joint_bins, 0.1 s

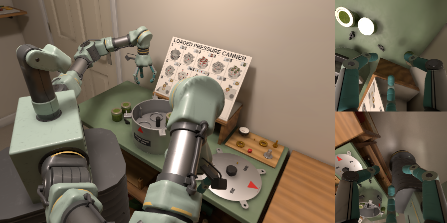R joints 157 65 -114 115 -109 148 14, 294 -352 328, 0 0 -100, -93 36 0, 59, tips 0 -38 146, 32 19 146, -32 19 146. L joints 109 67 -91 88 -133 135 59, 462 467 180, 0 0 -100, 5 100 0, 68, tips 0 42 146, 36 -21 147, -37 -21 146. Torso joints 317. Base. Camera 114 -636 771, 34 75 -57, 92 -39 4

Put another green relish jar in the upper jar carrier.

128 128 128 128 128 128 128 106 128 128 128 128 128 128 128 128 128 121 119 130 106 128 120 129 123 128 128 128 128 128 128 128 128 128 128 128 128 128
